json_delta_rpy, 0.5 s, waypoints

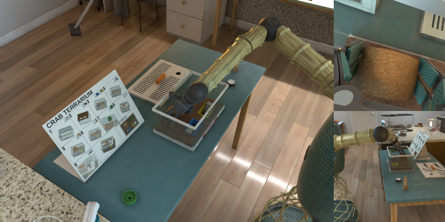R 800 9 73, 53 -1 -85, -3 -100 -1, 89. Base. Camera 303 890 1102, 36 -61 -71, -86 -51 0

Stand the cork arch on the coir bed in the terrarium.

{"arm": {"position": {"x": -0.3, "y": 0.5, "z": -12.1}, "rotation": {"roll": -0.1, "pitch": 0.0, "yaw": -0.2}, "grip": 0.76}}
